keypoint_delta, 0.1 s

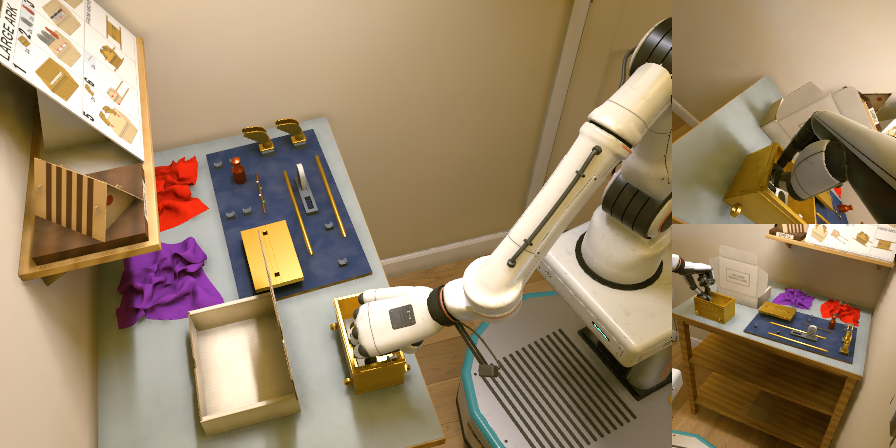R -1 1039 590, -24 92 30, -96 -18 -22, 0, tips 21 51 177, 23 80 178, 9 64 89, -15 61 79, -31 59 72. Camera 1136, -5 76 65, 100 6 0

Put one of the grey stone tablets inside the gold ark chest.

R492501495509499506509501505t501509498i501493497m500499500r500501500l501500500
